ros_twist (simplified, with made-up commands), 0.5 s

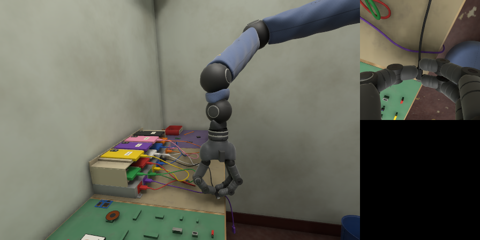R 654 19 836, 0 10 -99, -84 -55 -5, 3, tips 0 -15 159, 15 8 161, -15 13 160. Base. Camera 495 499 1200, 49 -84 -23, -87 -49 -5

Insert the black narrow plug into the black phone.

twist: {linear: {x: 0.036, y: -0.089, z: 0.117}, angular: {x: 0.03, y: 0.02, z: -0.35}}
gripper: {position: 0.000}
thumb: {thumb_x: 0.000, thumb_y: 0.004, thumb_z: -0.004}
index: {index_x: 0.000, index_y: -0.004, index_z: -0.004}
middle: {middle_x: 0.000, middle_y: -0.006, middle_z: -0.002}
cmd_vel: {linear: {x: 0.000, y: 0.000}, angular: {z: 0.000}}
